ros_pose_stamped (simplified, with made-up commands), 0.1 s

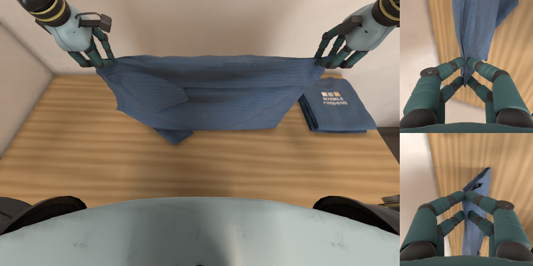R 482 -342 374, 34 0 -94, -94 0 -34, 0, tips 18 -10 128, 19 6 128, -19 8 128, -19 -8 129. L 483 264 373, 34 0 -94, -94 0 -34, 0, tips 19 7 131, 19 -9 132, -19 -10 132, -19 7 132. Base. Head 0 62. Camera 117 0 635, 47 0 -88, 0 -100 0
right_pose: {position: {x: 0.4824, y: -0.3417, z: 0.3741}, orientation: {x: -0.696, y: 0.697, z: -0.124, w: 0.122}}
right_gripper: {position: 0.0001}
right_thumb: {thumb_x: 0.0184, thumb_y: -0.0101, thumb_z: 0.1284}
right_index: {index_x: 0.0186, index_y: 0.0062, index_z: 0.1279}
right_middle: {middle_x: -0.0186, middle_y: 0.0079, middle_z: 0.1282}
right_ring: {ring_x: -0.0186, ring_y: -0.0082, ring_z: 0.1286}
left_pose: {position: {x: 0.4831, y: 0.2640, z: 0.3731}, orientation: {x: -0.696, y: 0.697, z: -0.122, w: 0.124}}
left_gripper: {position: 0.0000}
left_thumb: {thumb_x: 0.0191, thumb_y: 0.0069, thumb_z: 0.1308}
left_index: {index_x: 0.0186, index_y: -0.0093, index_z: 0.1317}
left_middle: {middle_x: -0.0186, middle_y: -0.0103, middle_z: 0.1320}
left_ring: {ring_x: -0.0186, ring_y: 0.0067, ring_z: 0.1323}
base: {forward: 0.0000, left: 0.0000, turn_left: 0.000}
head: {pan: 0.000, tilt: 1.081}

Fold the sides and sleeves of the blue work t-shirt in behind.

right_pose: {position: {x: 0.5151, y: -0.3419, z: 0.3516}, orientation: {x: -0.693, y: 0.695, z: -0.135, w: 0.134}}
right_gripper: {position: 0.0000}
right_thumb: {thumb_x: 0.0185, thumb_y: 0.0145, thumb_z: 0.1130}
right_index: {index_x: 0.0186, index_y: -0.0291, index_z: 0.0992}
right_middle: {middle_x: -0.0186, middle_y: -0.0281, middle_z: 0.0992}
right_ring: {ring_x: -0.0186, ring_y: 0.0288, ring_z: 0.0985}
left_pose: {position: {x: 0.5157, y: 0.2639, z: 0.3506}, orientation: {x: -0.694, y: 0.696, z: -0.131, w: 0.132}}
left_thumb: {thumb_x: 0.0189, thumb_y: -0.0248, thumb_z: 0.1083}
left_index: {index_x: 0.0186, index_y: 0.0354, index_z: 0.0927}
left_middle: {middle_x: -0.0186, middle_y: 0.0353, middle_z: 0.0931}
left_ring: {ring_x: -0.0186, ring_y: -0.0367, ring_z: 0.0919}
base: {forward: -0.0001, left: -0.0001, turn_left: 0.000}
head: {pan: -0.002, tilt: 1.079}
